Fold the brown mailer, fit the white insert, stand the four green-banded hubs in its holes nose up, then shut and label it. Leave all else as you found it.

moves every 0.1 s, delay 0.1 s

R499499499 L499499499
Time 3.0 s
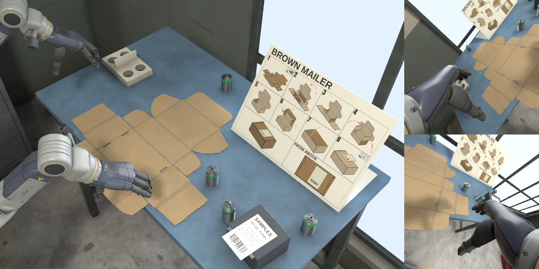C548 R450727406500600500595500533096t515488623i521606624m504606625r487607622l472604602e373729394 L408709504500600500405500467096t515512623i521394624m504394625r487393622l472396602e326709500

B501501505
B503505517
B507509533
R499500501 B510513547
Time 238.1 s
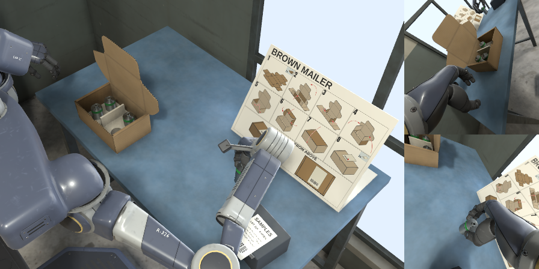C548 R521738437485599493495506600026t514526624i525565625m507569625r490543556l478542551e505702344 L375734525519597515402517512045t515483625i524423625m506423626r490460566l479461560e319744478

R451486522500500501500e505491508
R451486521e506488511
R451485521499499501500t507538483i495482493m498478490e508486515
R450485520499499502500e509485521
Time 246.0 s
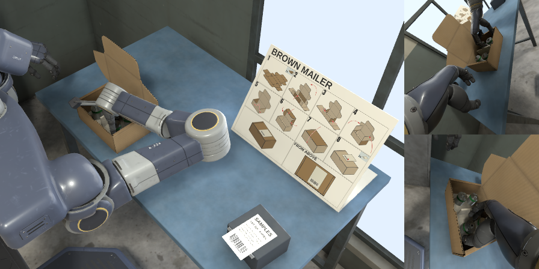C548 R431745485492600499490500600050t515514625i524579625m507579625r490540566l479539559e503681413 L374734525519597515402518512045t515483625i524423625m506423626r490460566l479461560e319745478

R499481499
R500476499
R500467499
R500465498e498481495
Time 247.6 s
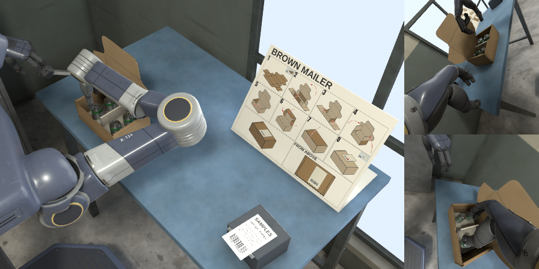C548 R412724489492600499491500600050t515514625i524579625m507579625r490540566l479539560e483671415 L356734530520597515402518513045t515483625i524423625m506423626r490460566l479461560e301744483

B481531498
B489518499
hold
hold
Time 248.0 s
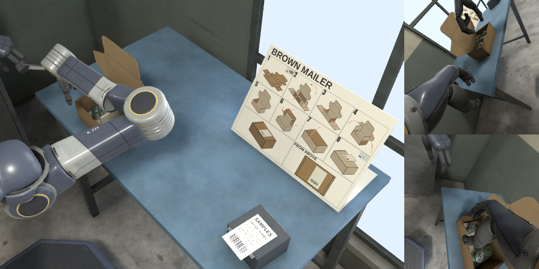C548 R403724492492600499491500600050t515514625i524579625m507579625r490540566l479539560e473671417 L346734533520597515403518513045t515483625i524423625m506423626r490460566l479461560e291744487

hold
hold
hold
hold
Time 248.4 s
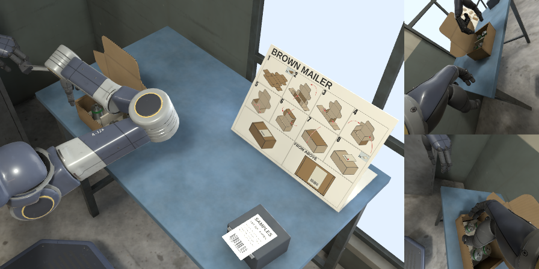C548 R404724492492600499491500600050t515514625i524579625m507579625r490540566l479539560e473671418 L347734533520597515402518513045t515483625i524423625m506423626r490460566l479461560e291744487

hold
hold
hold
hold
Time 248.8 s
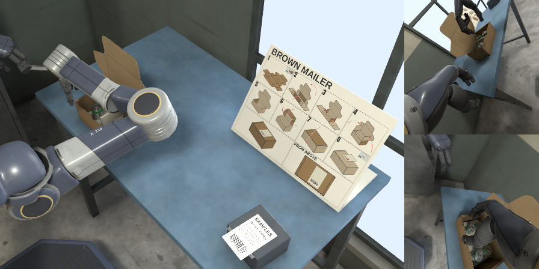C548 R404724492492600499491500600050t515514625i524579625m507579625r490540566l479539560e473671418 L347734533520597515402518513045t515483625i524423625m506423626r490460566l479461560e291744487

R500494499t500503499i500499500m500498499 L500495499498499499500
R502488500500500501500t501512499i499494500m500494499r500500498l500501498 L504489500496499498500
R505483502501501503500t500505499i500497500m500497499r499500500l500501500 L512487501492497496500
R507479503501501503500t500498500i500499500m500501500r500500501 L522486502487495494500
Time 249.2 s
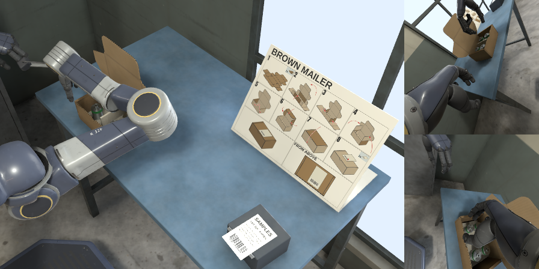C548 R405720493490599500492499600038t515522624i523575625m507575624r490540565l478539559e474670416 L350730534522597509403522510045t515483625i524423625m506423626r490460566l479461560e291742490

R510475505501501504500i500502500m500502501r500500501l500500501 L532485502484495493500
R513472507501502505500e503497492 L540485502484495493500
R515472508501502505500i500501500e502497493 L546485502484494492500
R518472509501502505500e502499494 L549484501484494492500
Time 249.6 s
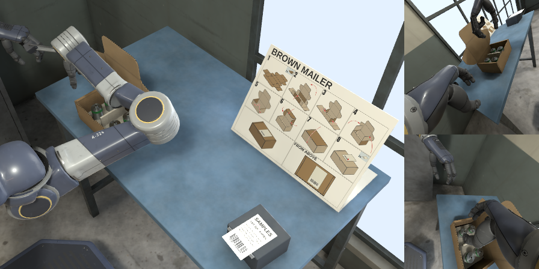C548 R410708497483599502494498600046t515517624i523577625m507577625r490540566l478539560e475669413 L367724534533594487406532495045t515483625i524423625m506423626r490460566l479461560e295740500

R520473510501502505500 L550483501484494492500
R521474510501502506500 L550482500484494492500e517495521
R521475509501502506500 L550482500484494492500e518495520
R522475509501502506500 L550482501484494492500e521497519
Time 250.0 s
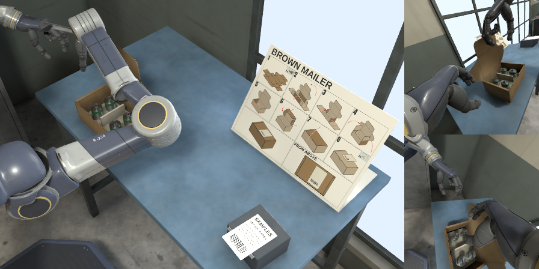C548 R419697502475597503498496600046t515516624i523577625m507577625r490540566l478539560e476670411 L390716534545583467411539478045t515483625i524423625m506423626r490460566l479461560e303738510

R524478510501502506500 L548482502484494492500e523498517
R525482511501502507500 L545482502484494492500e523499514
R525487511502503509500 L541484502484494492500e521502510
R525493510502503509500 L536487501484494492500e519505506
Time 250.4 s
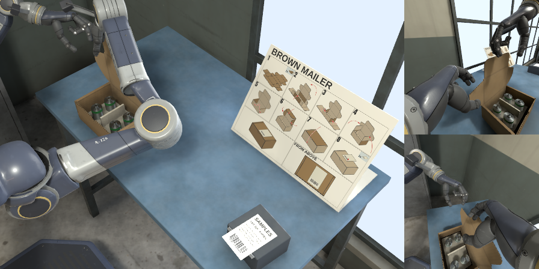C548 R429689507464593506502494600046t515516624i523577625m507577625r490540566l478539560e477673411 L410708535556568452418541461045t515483625i524423625m506423626r490460566l479461560e313736517

R524500510502503509500 L529493498486494493500e515509500
R522505510502503509500 L522500494489495494500e511511495
R514510506501503507500 L518505489494497496500
R507514502501502504500 L517509485
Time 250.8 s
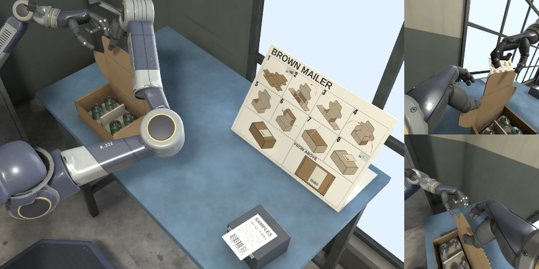C548 R438690512453588510507493599046t515516624i523577625m507577625r490540566l478539560e478680411 L422707533565554446424539449045t515483625i524423625m506423626r490460566l479461560e318740515

R503515500501501502500 L517511483
R501513499 L517511483500500500500
R500510499 L514509486
R500508499 L510506489
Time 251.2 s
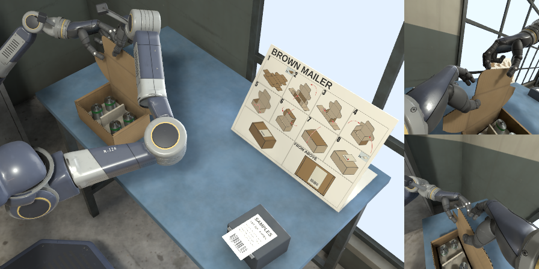C548 R439696512451587511508492599046t515516624i523577625m507577625r490540566l478539560e479685410 L429712526565553446424539448045t515483625i524423625m506423626r490460566l479461560e321744513

L505503494
R499501499
hold
hold
hold
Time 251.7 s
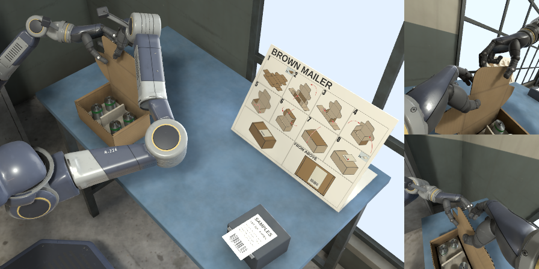C548 R439698512451587511508492599046t515516624i523577625m507577625r490540566l478539560e479686410 L430713525565554446424539448045t515483625i524423625m506423626r490460566l479461560e322745513

hold
R497499495500500501500 L502499502
R494499492 L504500504501499499500
R491499490501500499500e502495493 L503501502
R489499488501501498500e503495490 L501502499
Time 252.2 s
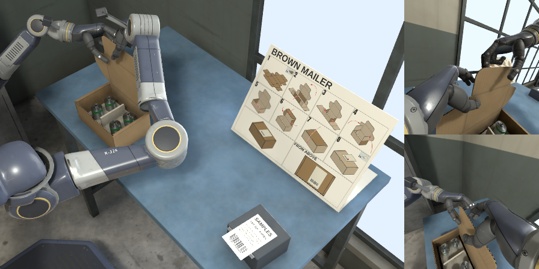C548 R437698510451586511508492599046t515516624i523577625m507577625r490540566l478539560e480685408 L432713526565553447425540448046t515484625i524423625m506423626r490460566l479461560e323745513

R486500486501501497500e503497490 L500503499
R485502486502501496500e503496489 L500504499500500500500
R485506485502501495500i501498500 L500505499t498497499
R484509485502501495500i501497500 L500505500t497495499
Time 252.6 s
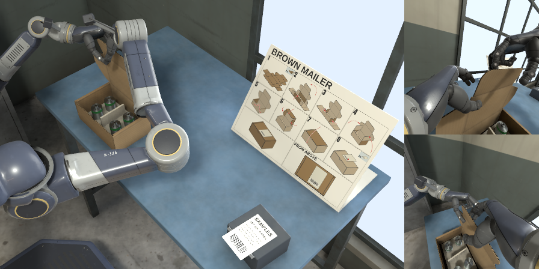C548 R432698505456589514510489599047t515516624i523579625m507577625r490540566l478539560e481683403 L431714526565553446425540448050t518488625i524423625m506423626r490460566l479461560e323745512

R484515486502501494500 L500506502t496493499
R485520487503501494500i500496500 L499507503t495491499e498502498
R487525489502501494500e502499492 L498507504t494490499e497502498
R491528492502501494500i500496500e501499494 L498506504t494490499
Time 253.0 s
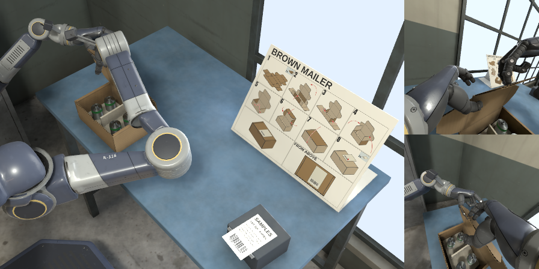C548 R426704500464591520511483598046t515516624i524577625m507578625r490540566l478539560e482682399 L431717526565553446424540448050t518488624i524423625m506423626r490460566l479461560e322746511

R494529496502501494500i500499500 Lt493490499
R497527498501501495500i500501500
R499520500500501496500 Lt494492499
R501510500500501498500i500502500
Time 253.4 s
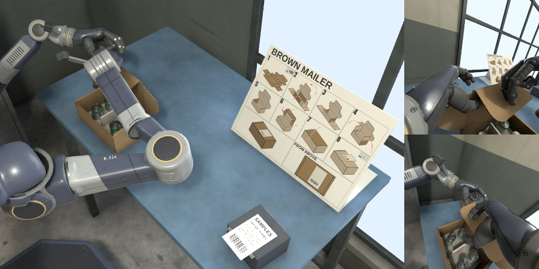C548 R424715499472593523511479597046t515516624i524576625m507578625r490540566l478539560e483683398 L431718527565553446425540448043t513481624i524423625m506423626r490460566l479461560e322747510

R500499499499500500500m499499500
R499489498498499502500 Lt499499500
R501482499498499504500
R503478501498499505500e499494500 Lt501501500
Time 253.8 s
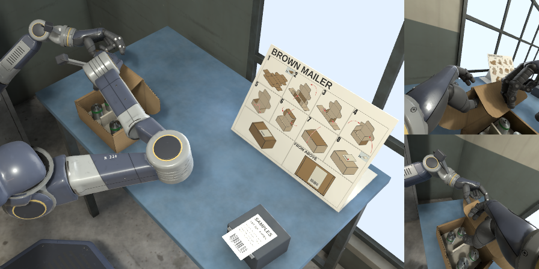C548 R424713498471593522511480597046t515516624i524577625m506577625r490540566l478539560e482682398 L431718527566553447425540448041t512479624i524423625m506423626r490460566l479461560e322747510

R504474502497499505500 Lt502503500
R504471503498499504500 Lt503504501
R504471503499499503500 Lt502504501
R503473502499499502500m500501500
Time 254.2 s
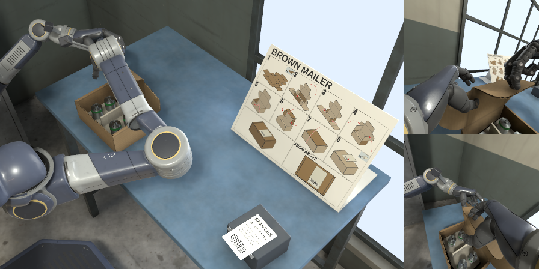C548 R425702500464591519511484598046t515516624i524577625m506576625r490540566l478539560e482679400 L431718527566553446425540448044t514482624i524423625m506423626r490460566l479461560e322747510

R502483501 Lt501501500
Re499496501
R500499499500500501500
hold
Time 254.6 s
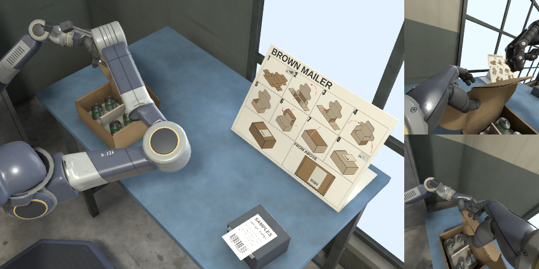C548 R426696500462591517510485598046t515516624i524577625m506577625r490540566l478539560e481677400 L431718527566553446425540448046t515483625i524423625m506423626r490460566l479461560e322747510

hold
R511497496501500503500
R525495493502501507500
R541496492502502511500
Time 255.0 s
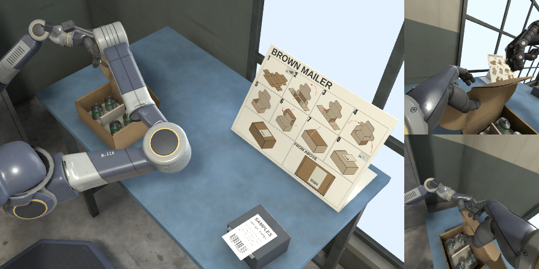C548 R429695500459589518511485598046t515516624i524577625m506577625r490540566l478539560e482682397 L430718527566553446425540448046t515483625i524423625m506423626r490460566l479461560e322747510

R551499492503502514500e506535478
R554508491504502515500e503540480
R553517491503502515500e500542482
R549525489503502514500e497541485
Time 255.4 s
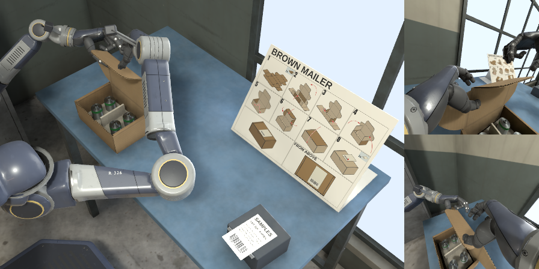C548 R451696497442578524517483597046t515516624i524577625m506577625r490540566l478539560e484698388 L431718527566553446425540448046t515483625i524423625m506423626r490460566l479461560e322747510

R546531488503501512500e494540486
R542535486503501512500e492537490
R539537485502502513500e491534492
R535539487502502514500e489533495
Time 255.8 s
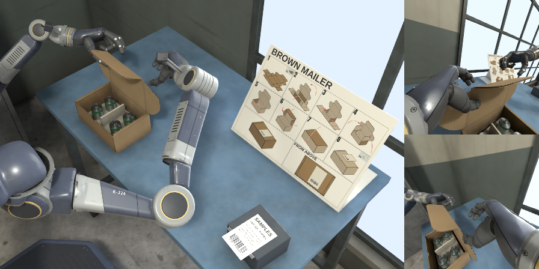C548 R470710491428564529523483596046t515516624i524577625m506577625r490540566l478539560e481715382 L431718527566553446425540448046t515483625i524423625m506423626r490460566l479461560e322747510

R527538490503502514500e488530500
R508528498503502512500e489524502
R490517506502501509500
R481507511
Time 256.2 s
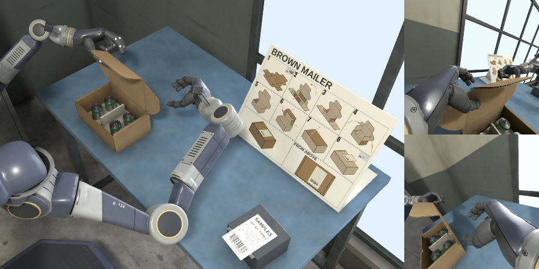C548 R478724489418547533529484594046t515516624i524577625m506577625r490540566l478539560e476726383 L431718527565553446425540448046t515483625i524423625m506423626r490460566l479461560e322747510

R480501510500500501500
R483501502
R486503493
R484504486
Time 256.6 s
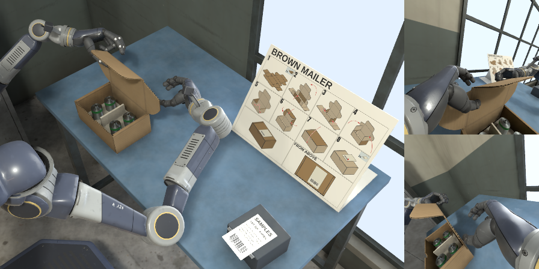C548 R471725492417545533529484594046t515516624i524577625m506577625r490540566l478539560e474730382 L431718527566553446425540448046t515483625i524423625m506423626r490460566l479461560e322747510

R478505485501501499500e492511482
R473503491502502498500e491512483
R471501498503504498500t500497501e490513486
R473501504503510499500t500497501e488514487
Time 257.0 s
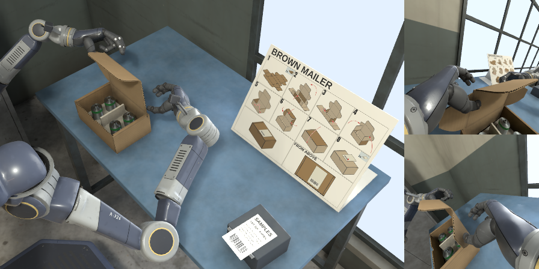C548 R461727488419546536532482593044t515518624i524577625m506577625r490540566l478539560e470735374 L431718527565553446425540448047t515485625i524423625m506423626r490460566l479461560e322747510

R476500509504514501500t500497501e488512487 Lt499498500
R479498515504514501500e492508494 Lt499497500
R483497519504512500500e498503503
R488497518503507499500t501500500
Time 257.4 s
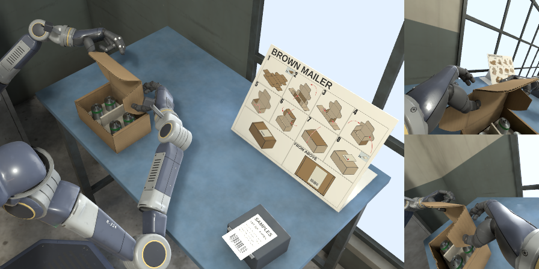C548 R452726493427543553548477584047t514515625i524577625m506577625r490540566l478539560e467738371 L431718527565553446425540448046t515484625i524423625m506423626r490460566l479461560e322747510

R492498515502503499500
Rt502502500 Lt500501500
R499499502
hold
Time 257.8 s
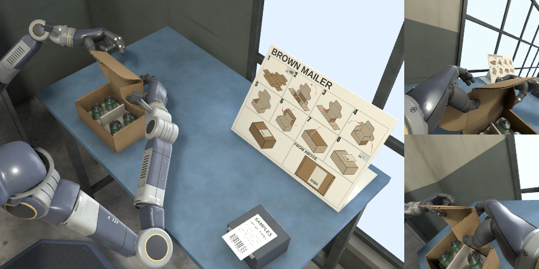C548 R450726499430542557552475582048t514514625i524577625m506577625r490540566l478539560e467738374 L431718527565553446425540448045t514483625i524423625m506423626r490460566l479461560e322747510

Rt502503499
Rt502504499
hold
R499500500
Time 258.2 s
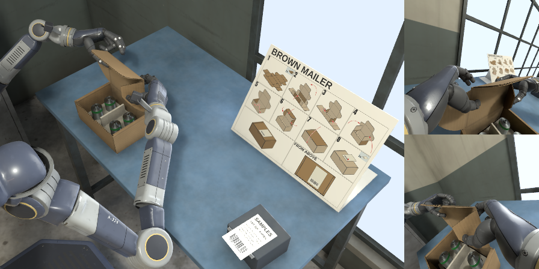C548 R450726499430542558552475582047t515516624i524577625m506577625r490540566l478539560e468738374 L431718527566553446425540448046t514484625i524423625m506423626r490460566l479461560e322747510

R499500501t501503500
hold
R499499500
hold
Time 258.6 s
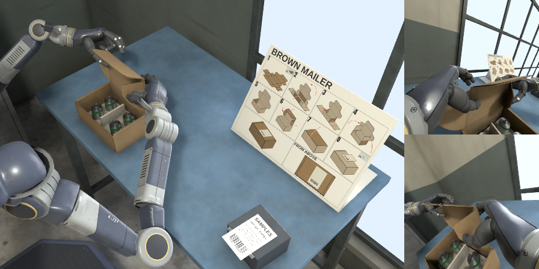C548 R450726499430542558552475582045t516517624i524577625m506577625r490540566l478539560e468738374 L431718527565553446425540448046t514484625i524423625m506423626r490460566l479461560e322747510

hold
L494496503
Rt500501500 L488492507
L482488512
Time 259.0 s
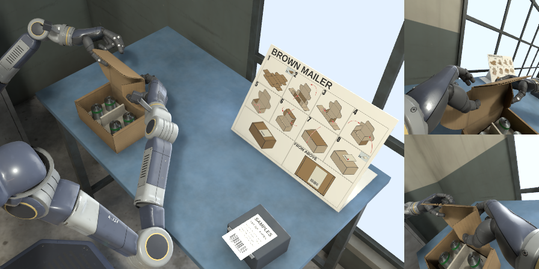C548 R450726499430542558552475582045t516517624i524577625m506577625r490540566l478539560e468738374 L428716529566553447425540448046t514484625i524423625m506423626r490460566l479461560e321746511

L478485515
L476485518499501500500
Rt500501501 L478487519498503501500e493486511
L486495524496507503500e499480519
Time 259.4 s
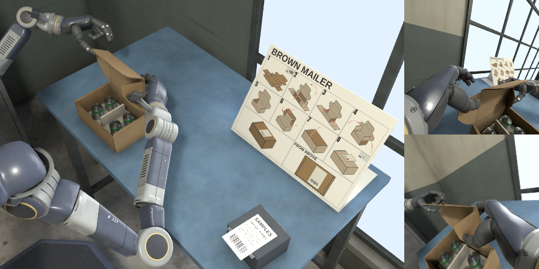C548 R450726499430542558552475582046t515517624i524577625m506577625r490540566l478539560e468738374 L419710537564553445424539449046t514484625i524423625m506423626r490460566l479461560e317742514

L494504529494511505500
L501512527492514506500
L505518523491515507500
Rt500501499 L508525518491515507500
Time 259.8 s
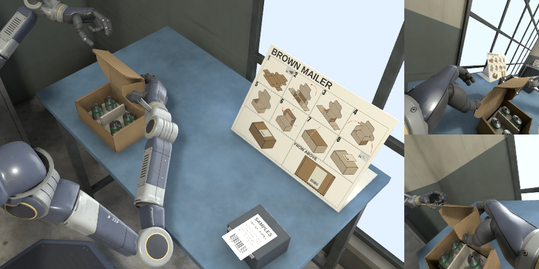C548 R450726499430542558552475582046t515517625i524577625m506577625r490540566l478539560e468738374 L418716549544550425410525464046t514484625i524423625m506423626r490460566l479461560e324732524

L510527512491514506500
L513521498493511505500
L515513486496508504500
Rt500501500 L513506480498504502500
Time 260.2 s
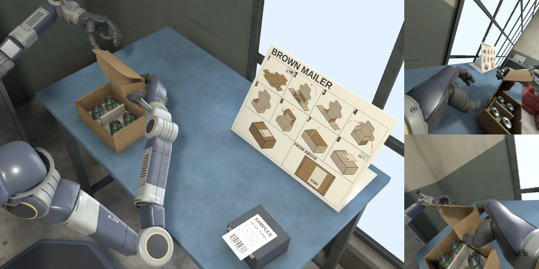C548 R450726499430542558552475582046t515516624i524577625m506577625r490540566l478539560e468738374 L423724548529545415404516476046t514484625i524423625m506423626r490460566l479461560e336727528

L509502480e499506496
L502501484
L495502489
L490503490
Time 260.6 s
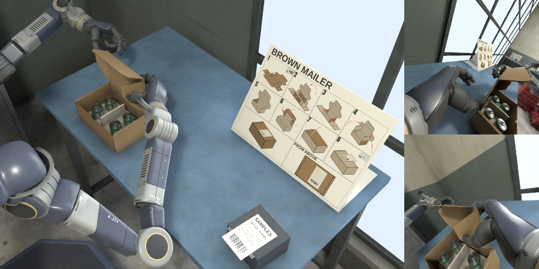C548 R450726499430542558552475582047t515516624i524577625m506577625r490540566l478539560e467738374 L424725541528544415404516476045t515483625i524423625m506423626r490460566l479461560e334730526

Rt500502500 L487504487t501501500
L488504483501500500500
Rt500503500 L491503480502500499500
L495501478502499498500t500504500
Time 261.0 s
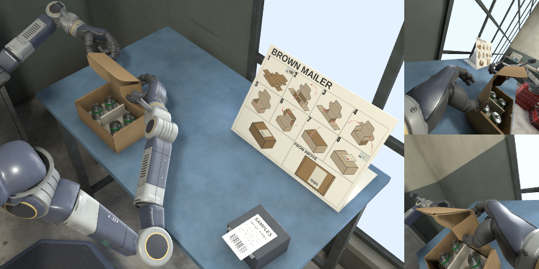C548 R449726499430542558552475582048t515515625i524577625m506577625r490540566l478539560e467738374 L420727535529545416404516476043t515481624i524423625m506423626r490460566l479461560e328736522

R500499497t500504500 L499500478501497497500e489515486
R502500490500500501500 L502499478501494496500t500504500
R504501483499499501500 L504499478501493496500
R506503480498492499500t500503499 L504500481501494497500t500503500
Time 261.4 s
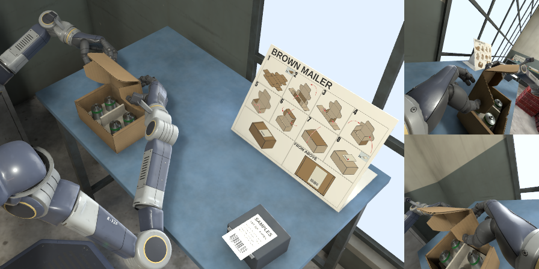C548 R450726495429542557552476582046t515517625i524577625m506577625r490540566l478539560e466739371 L420727526537545419407522469046t515484624i524423625m506423626r490460566l479461560e324743514

R505503482498486496500 L502500486501496497500
R501502488501488495500 L499501491503500497500
R496502492504493494500t499500500 L496502493506503496500t502500500
R491504493506495491500t499499500 L493503491509505493500t502499501
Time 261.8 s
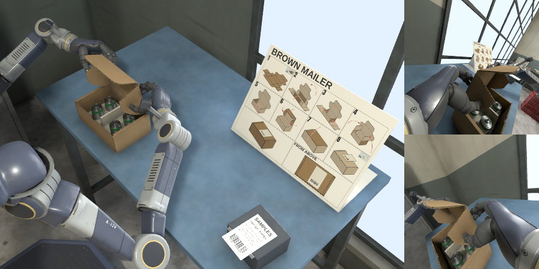C548 R451728490425547546536472589043t515519624i524577625m506577625r490540566l478539560e465740371 L420728522541547422409528470048t515486624i524422625m506423626r490460566l479461560e323747510

R489505491508494488500t500498500e493508497 L491504488511506491500
R489505491509494486500 L491505488513505490500t501498500
R490504491510496486500t500498501 L492505489513504489500t501498500
R490504491511498487500 L491504490513503488500i499502500e497509485
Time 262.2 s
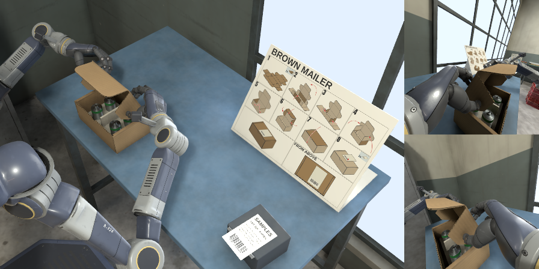C548 R447730486432555548523454586046t515517624i524578625m506577625r490540566l478539560e461745370 L417730518543555428413546483049t515486625i524421625m506423626r490460566l479461560e323751505

R490504491511498487500i499498500 L491504490512501488500t502497500e497509484
R492504492509499490500t501500500 L493503492510501490500i500503500
R495503494507500493500 L495502494507501493500t502497500
R497501497 L497501496t502497500
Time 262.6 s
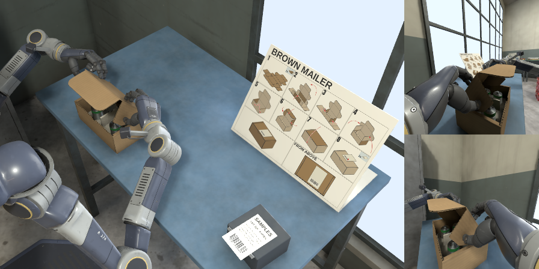C548 R444732484440558555514440579047t515516625i523579625m506577625r490540566l478539560e453751368 L414732516551558436421560492048t515485625i523422625m506423626r490460566l479461560e322755499

Ri501497500 L499500498501500499500t502497500i501503500
Ri501497500 Lt502497500i501504500
Rt500501500i501497500
R500499498 L499499498
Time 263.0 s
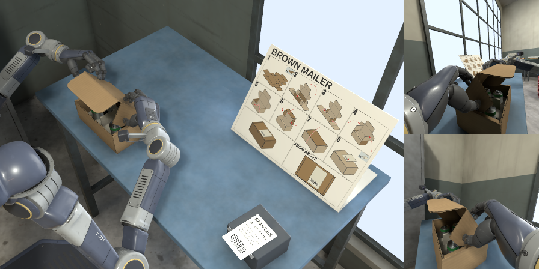C548 R444732484440558555513439578047t515516625i524578626m506577625r490540566l478539560e453751368 L414732516551558437421561492047t515485625i524422626m506423626r490460566l479461560e322755498

R502497495i500497500 L499498498503500501500t501496500
R505493491 L498498498505500501500
R507487487499503503500 L498497497506500501500t501497499
R505482486497506506500i500500499e503493487 L498497497507500502500t501497499i500504499
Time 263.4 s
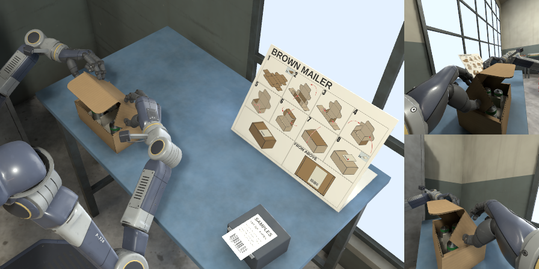C548 R446730481440557556516440579045t515516625i524575626m506577625r490540566l478539560e453750366 L414732516551562440421561496046t515483625i524422626m506423626r490460566l479461560e321755499

R498474488496508508500i500502500e507489485 L498497497507500502500
R490469490495510510500e511486486 L498497497506500501500t501499500
R484468493494512511500e514483487 L499498498504500501500
R479471496494512511500
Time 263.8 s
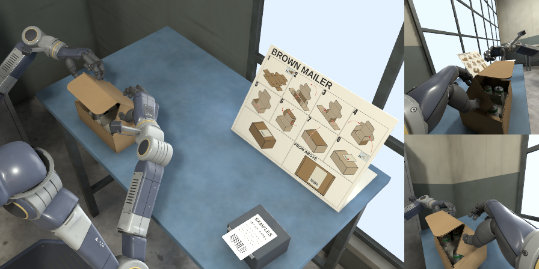C548 R442716477441553561538452579046t515516625i524577626m506577625r490540566l478539560e457744359 L413731515549569447419559501044t516482624i524423625m506423626r490460566l479461560e321754501

R475481500494511511500 L499499499t500501500
R474491504495511511500
R480499508496510510500 Lt499502501
R488506510497507507500 Lt499501500
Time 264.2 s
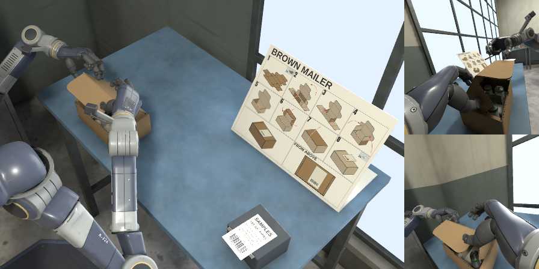C548 R433712479443549566555463575046t515516625i524577626m506577625r490540566l478539560e460743362 L413731515549569447419559501045t516483624i524423625m506423626r490460566l479461560e321753501

R495509510499504504500 Lt499501500
R498508508500501501500 Li500503500
R499509503502500498500
R498510499504500495500e489506491
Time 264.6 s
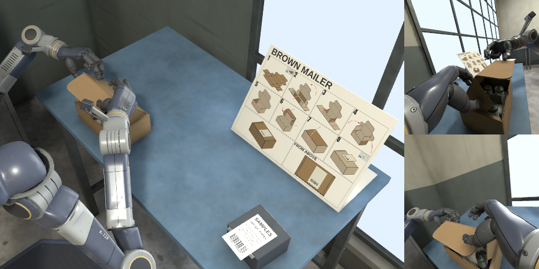C548 R432716482444548568558464573046t515516625i524577626m506577625r490540566l478539560e456747365 L413731515549569446419559501046t515484624i524423625m506423626r490460566l479461560e321753501

R498512497505500495500 L498499498502500500500
R498513497505500495500 L498499498505499500500
R499513498505500495500 L497499497507499500500
R499514499505500494500 L497499497509499501500i500501500
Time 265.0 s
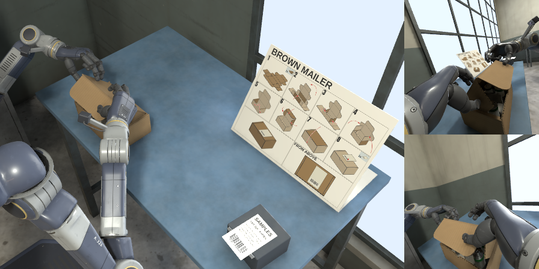C548 R432721482448547571555454570045t516517625i524577626m506577625r490540566l478539560e450750359 L413731515550572451419559504045t515484624i524425625m506423626r490460566l479461560e320753500

R500515500505500494500t498499500 L496500496512499501500i500500501
R500515501505500494500t498498500 L495500495514499500500i500499500
R500514501506500494500t497498500 L495500495514499499500i500498500
R500513500506500493500 L495501495514499498500
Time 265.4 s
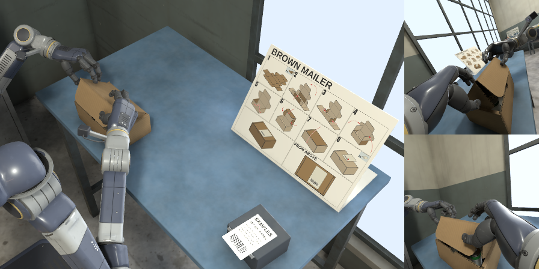C548 R432727482452545575550444566046t517516625i524577626m506577625r490540565l478539560e449748354 L411732514550580467419557514045t515484624i524424625m506423626r490460566l479461560e319754499

R499513499506500493500t496499499 L494503494512499498500
R498513498506500493500t495500499r500500501 L493505493509499497500i500499500
R497513497506500493500 L493506493507500497500
R496513497505500494500t494501500 L494507494505500498500e498506485
